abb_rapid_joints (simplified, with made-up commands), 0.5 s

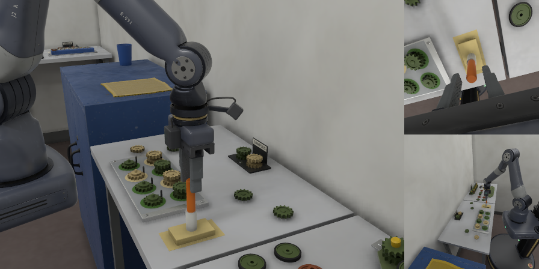R joints 52 33 101 0 47 -37, 300 -312 923, -1 0 -100, -27 -96 0, 38. Torso joints 524. Base. Camera -113 -849 1275, 59 72 -36, 77 -64 -1
MoveAbsJ [52.4,33.0,100.9,-0.2,46.6,-36.8], v10, fine, tool0;
g_MoveTo 37.7;
Set_torso [523.6];
Set_base [0.0,0.0,0.0];

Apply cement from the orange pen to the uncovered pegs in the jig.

MoveAbsJ [52.3,36.1,101.5,-0.2,42.7,-36.7], v50, fine, tool0;
g_MoveTo 0.7;
Set_base [0.0,-0.2,0.0];
